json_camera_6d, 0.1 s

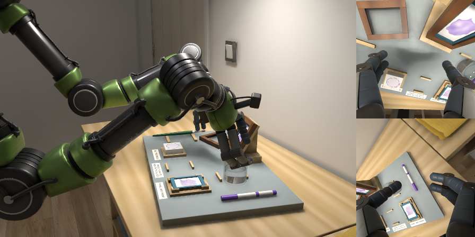R 144 73 715, 50 78 37, -25 54 -80, 54, tips 0 -36 133, 12 35 135, -12 35 135. L 102 38 1061, 13 94 30, 44 22 -87, 114, tips 0 66 146, 12 -65 147, -12 -65 147. Base. Camera 1310, -2 -95 -30
{"right": {"position": [0.144, 0.073, 0.715], "rotation": [0.828, -0.305, -0.470, -0.253, 0.545, -0.799], "gripper": 0.054, "thumb": [0.000, -0.036, 0.133], "index": [0.012, 0.035, 0.135], "middle": [-0.012, 0.035, 0.135]}, "left": {"position": [0.102, 0.038, 1.061], "rotation": [0.889, -0.249, 0.384, 0.438, 0.216, -0.873], "gripper": 0.114, "thumb": [0.000, 0.066, 0.146], "index": [0.012, -0.065, 0.147], "middle": [-0.012, -0.065, 0.147]}, "base": [0.000, 0.000, 0.000]}

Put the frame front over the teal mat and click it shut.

{"right": {"position": [0.144, 0.073, 0.715], "rotation": [0.828, -0.304, -0.470, -0.254, 0.545, -0.799], "gripper": 0.054, "thumb": [0.000, -0.036, 0.133], "index": [0.012, 0.035, 0.134], "middle": [-0.012, 0.036, 0.135]}, "left": {"position": [0.126, 0.011, 1.124], "rotation": [0.853, -0.210, 0.477, 0.518, 0.234, -0.823], "gripper": 0.114, "thumb": [0.000, 0.067, 0.145], "index": [0.012, -0.065, 0.147], "middle": [-0.012, -0.065, 0.146]}, "base": [0.000, 0.000, 0.000]}
